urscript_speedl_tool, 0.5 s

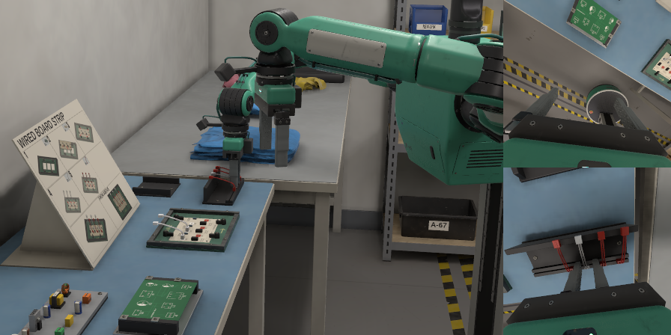R -35 621 2104, 0 100 0, 14 0 99, 22. L 42 363 1413, 0 100 0, -20 0 98, 110. Base. Camera 653, 0 27 96, 100 -1 0

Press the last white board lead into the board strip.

speedl(in_tool([-0.001, 0.000, 0.001, 0.00, 0.00, 0.00]), a=5) # right
rq_move(255) # right
speedl(in_tool([0.000, 0.000, 0.000, 0.00, 0.00, 0.00]), a=5) # left
rq_move(0) # left
set_base([0.000, 0.000, 0.000])
